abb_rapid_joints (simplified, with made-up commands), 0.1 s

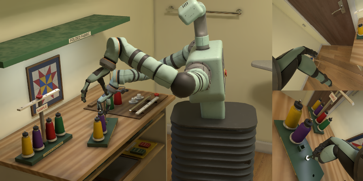R joints 62 24 -52 90 65 -90 68, 534 13 102, -6 -2 -100, 90 44 -7, 0, tips 13 33 104, 18 43 105, 4 45 105. L joints -9 103 42 104 114 -115 97, 409 522 394, 0 0 -100, -71 -71 0, 81, tips 13 10 103, 18 -89 104, 3 -90 105. Torso joints 246. Base. Camera -64 1917 948, 21 -92 -34, -98 -21 -3
T_ROB_R: MoveAbsJ [62.5,24.4,-52.1,90.4,64.6,-90.0,67.7], v10, fine, tool0;
T_ROB_R: g_MoveTo 0.0;
T_ROB_R: Set_thumb [13.0,33.2,103.9];
T_ROB_R: Set_index [18.2,43.0,104.8];
T_ROB_R: Set_middle [3.6,45.3,105.1];
T_ROB_L: MoveAbsJ [-9.0,102.6,42.0,103.8,114.1,-114.7,96.9], v10, fine, tool0;
T_ROB_L: g_MoveTo 80.6;
T_ROB_L: Set_thumb [12.7,10.3,103.3];
T_ROB_L: Set_index [17.8,-89.0,104.3];
T_ROB_L: Set_middle [3.5,-89.5,105.2];
Set_torso [245.7];
Set_base [0.0,0.0,0.0];

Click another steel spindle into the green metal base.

T_ROB_R: MoveAbsJ [62.1,24.4,-52.2,90.1,63.8,-89.0,67.2], v30, fine, tool0;
T_ROB_R: Set_thumb [11.1,40.4,101.6];
T_ROB_R: Set_index [17.9,41.5,104.2];
T_ROB_R: Set_middle [4.1,39.2,102.0];
Set_base [-0.1,0.0,0.0];
